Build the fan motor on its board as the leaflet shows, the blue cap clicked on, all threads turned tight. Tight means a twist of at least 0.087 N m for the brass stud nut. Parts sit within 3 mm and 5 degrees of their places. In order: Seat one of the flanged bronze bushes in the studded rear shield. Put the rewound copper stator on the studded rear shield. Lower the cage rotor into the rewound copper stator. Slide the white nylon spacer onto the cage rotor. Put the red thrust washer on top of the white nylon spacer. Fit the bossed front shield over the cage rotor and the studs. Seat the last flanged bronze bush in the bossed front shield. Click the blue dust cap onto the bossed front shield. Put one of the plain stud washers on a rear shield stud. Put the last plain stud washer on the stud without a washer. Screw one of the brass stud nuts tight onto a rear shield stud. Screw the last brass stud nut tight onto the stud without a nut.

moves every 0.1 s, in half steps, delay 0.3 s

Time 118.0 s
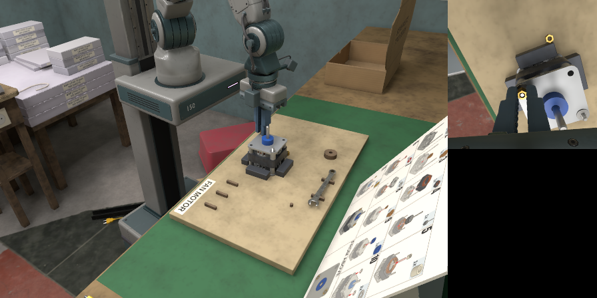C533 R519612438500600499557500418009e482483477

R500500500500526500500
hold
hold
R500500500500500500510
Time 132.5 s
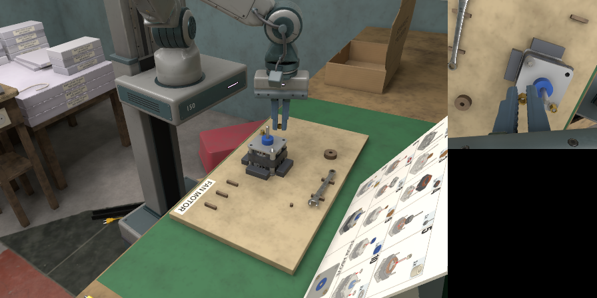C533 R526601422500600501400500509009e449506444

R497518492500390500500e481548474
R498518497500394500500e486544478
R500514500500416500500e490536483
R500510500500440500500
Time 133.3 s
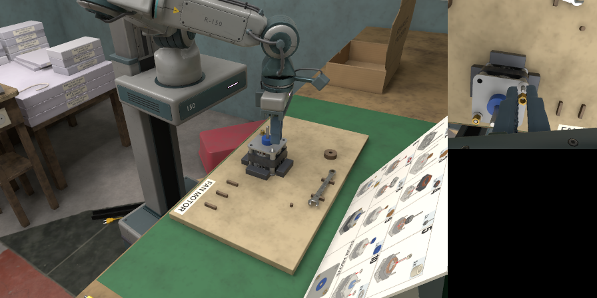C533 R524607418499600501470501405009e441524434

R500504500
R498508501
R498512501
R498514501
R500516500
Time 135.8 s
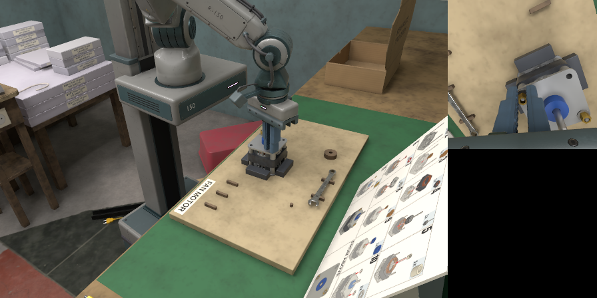C533 R521612418500600500449500586009e451507444

R500502507501616502500
R502502506501616502500
R504502505501614502500e536478523
R504502505500614500500
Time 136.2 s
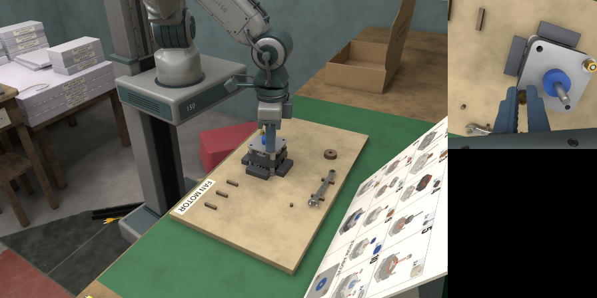C533 R521612419500600500529500596009e458500449

R505502504500616500500
R504502502501616502500e538486522
R506502501501616502500
R506502501500614500500
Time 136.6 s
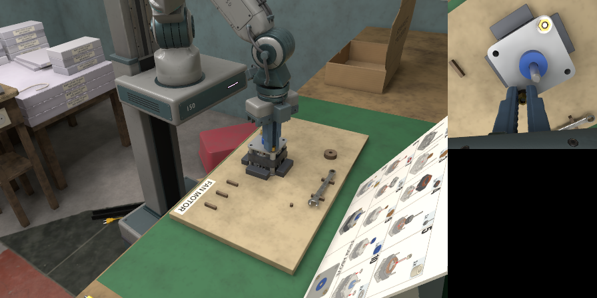C533 R522612420500600500591500542009e466495455

R506502498500614500500e534494520
R505502496500616500500
R505502496500616500500
R502502496500614500500
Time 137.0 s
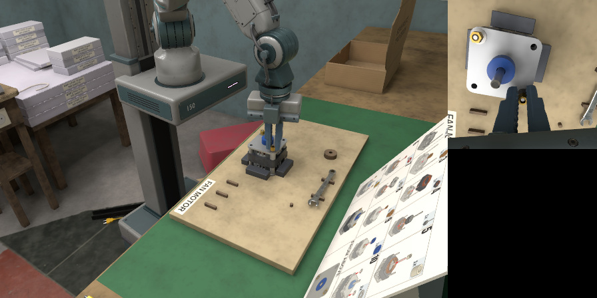C533 R523612420500600500596500471009e475492460

R502502496500614500500e529498513
R501502494500616500500
R499502496500608500500
R500502497500568500500
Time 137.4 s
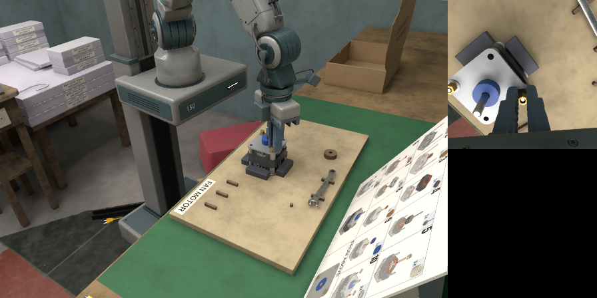C533 R524612419500600500533500406009e482490464

R500502500500526500500
R500502500
hold
R500502500500498500510
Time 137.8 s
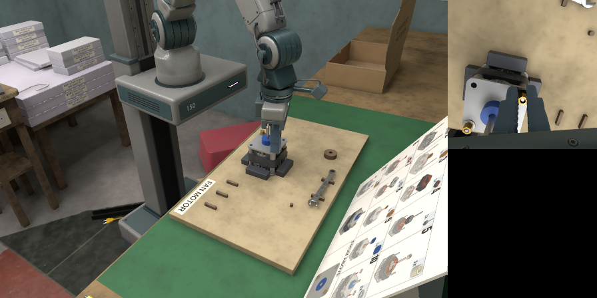C533 R524612418500600500472500404009e487490467

R500502500500498500506
hold
hold
R500500500500492500500
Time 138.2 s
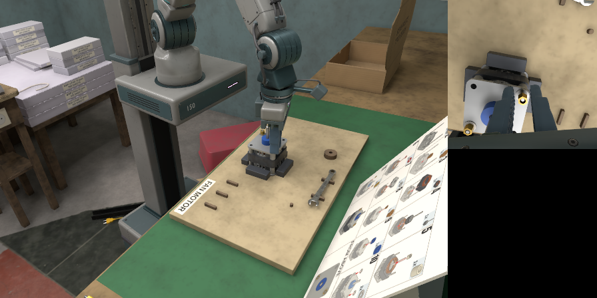C533 R524612418500600500471500404018e488490467

R500500503500454500500
R498498504500410500500
R495498504500388500500e462502478
R494498502500386500500
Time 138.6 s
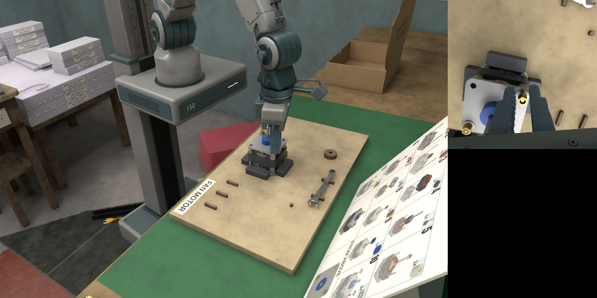C533 R524612418500600500477500403015e488490467

R496500501500386500500
R497500500500384500500
R497500500500384500500e462510475
R496500498502386499500
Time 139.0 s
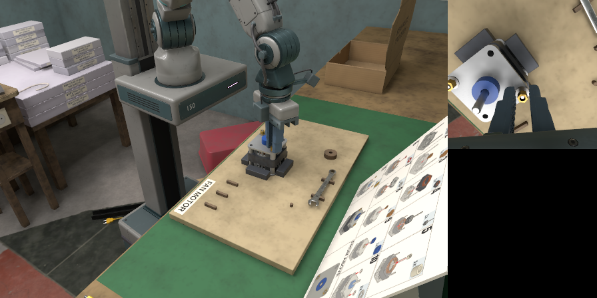C533 R523612419500600500552500415015e481490464

R498498497502386499500
R502498499500384500500
R500500500500384500500e465516476
R500500500500386500500
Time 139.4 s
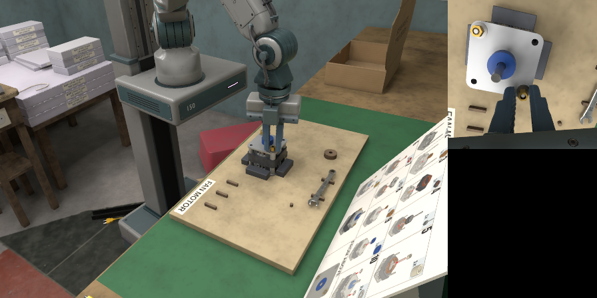C533 R523612418500600500598500482015e474492459

R499502498500386500500e463522473
R501500502500386500500
R498500501500386500500
R500500500500384500500e463526473
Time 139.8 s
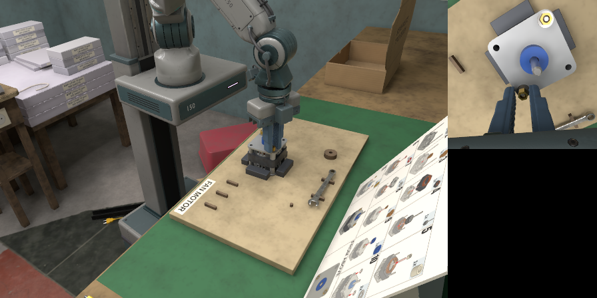C533 R523612418500600500579500561015e467495454

R500500500500384500500
R500500500500386500500
R500500500500386500500e466532473
R500502500500384500500
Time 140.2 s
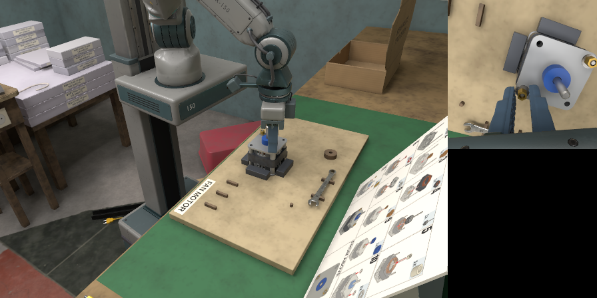C533 R523612419499600500507500600015e459500449

R499502498500384500500
R501500502502386499500e469536478
R501500502502386499500
R500500500499384498500e472540478
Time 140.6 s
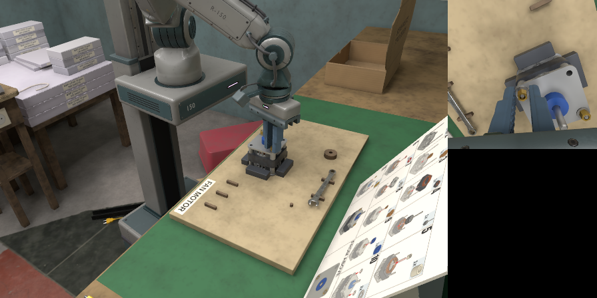C533 R522612418499600500431499572015e452507443

R500500500499384498500
R500500500500386500500
R500500500500386500500e481538481
R500500500500384500500
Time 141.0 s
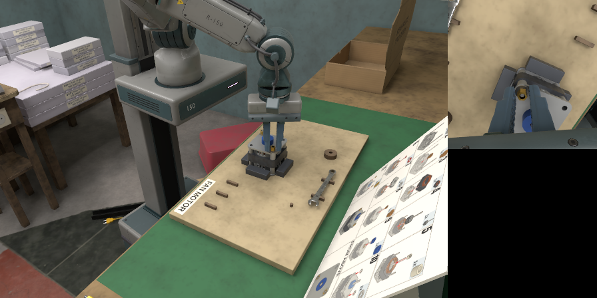C533 R523612419500600500400500497015e446515439

R498500501500384500500e481540484
R500500500500392500500
R500502500500432500500
R500500500500474500500
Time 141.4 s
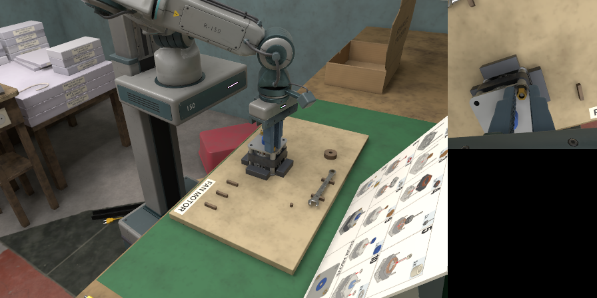C533 R522612419499600501435500424015e442522435

hold
hold
R500500500500500500485
hold
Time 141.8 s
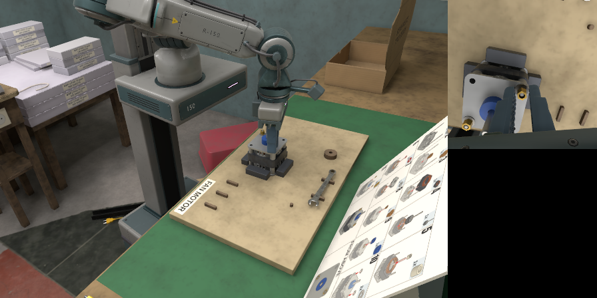C533 R522612419499600501471500404015e440527433

hold
hold
R500500500500508500500
R500500500500548500500
R500500500500590500500e509476509
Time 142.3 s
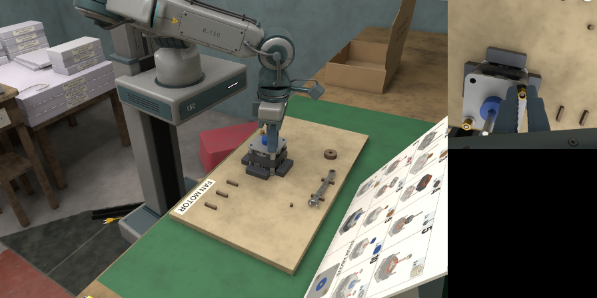C533 R522612419499600501471500404009e440527433

R500500500500610500500
R500500500500614500500
R500500500500616500500e517464517
R500500500500616500500
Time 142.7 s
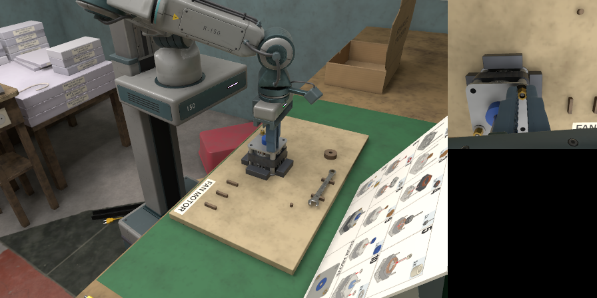C533 R522612419499600501442500419009e441524434

R500500500500616500500
R500500500501614502500e524464520
R499500498501614502500
R499500498500616500500e527468520
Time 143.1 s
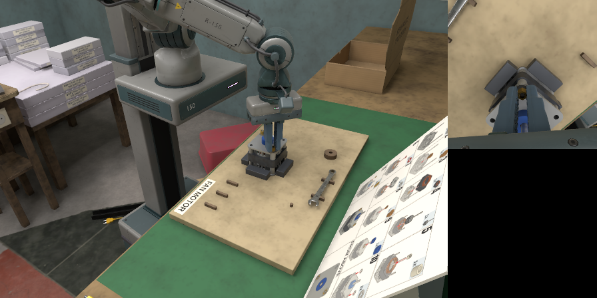C533 R523612419500600501401500488009e445517438

R499500498498616501500
R500500500501616502500
R500500500501616502500e532468524
R500500500501614502500
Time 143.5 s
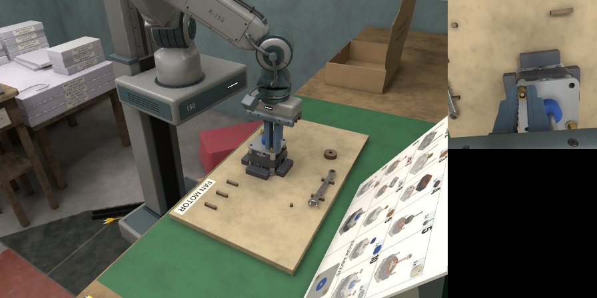C533 R523612419500600501425500566009e450509442

R498500501501614502500
R498500501500616503500e533474525
R498500501500616503500
R498500501500614500500
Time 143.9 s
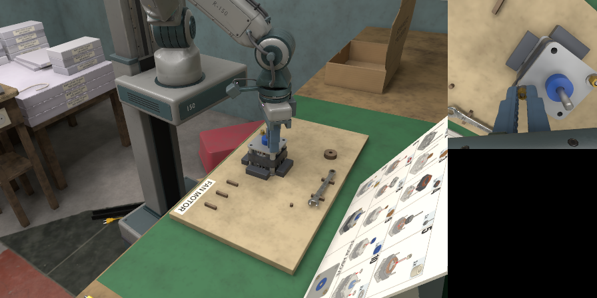C533 R523612418500600501499499600009e457502447

R498500501500614500500
R498500501501616502500e534482522
R498500501501616502500
R498500501501614502500
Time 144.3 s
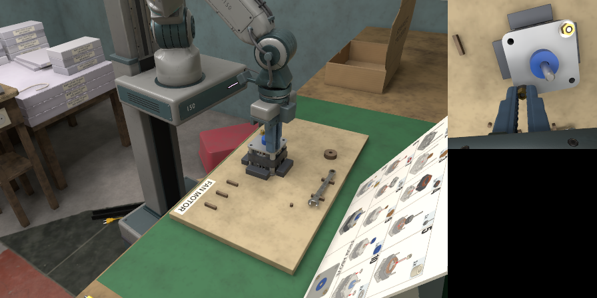C533 R523612418500600500573500568009e464497453

R501500502500614500500
R501500502500614500500e531490522
R501500502500616500500
R501500502500616500500
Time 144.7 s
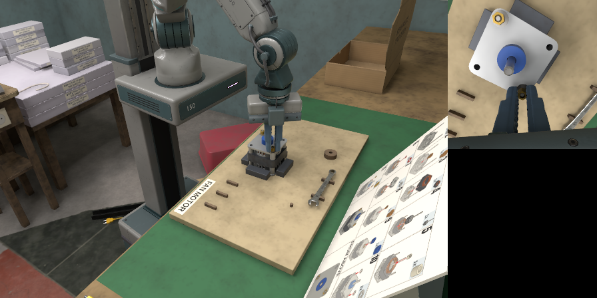C533 R523612418500600500600500491009e472493458

R501500502501614502500
R501500502501614502500e530496518
R500500500500614500500
R500500500500608500500
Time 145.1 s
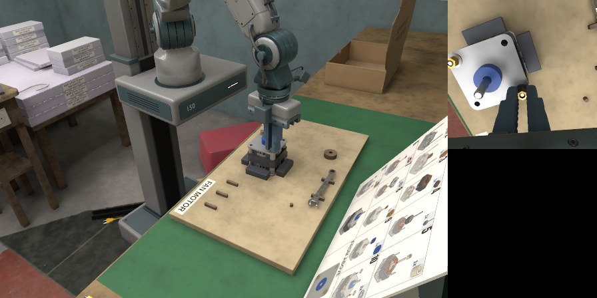C533 R523612418500600500560500420009e479491463

R500500500500568500500
R500500500500526500500
hold
hold
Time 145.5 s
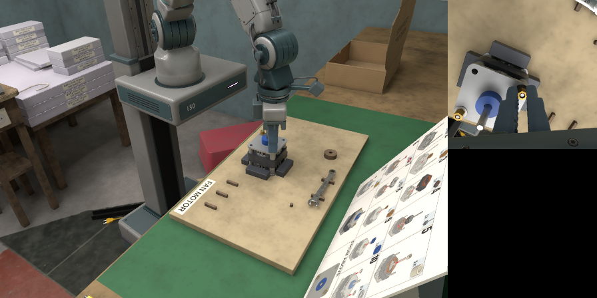C533 R523612418500600500483500402009e485490467

R502500499500500500510
R502500499500500500506
R501500502500492500500
R498500501500452500500
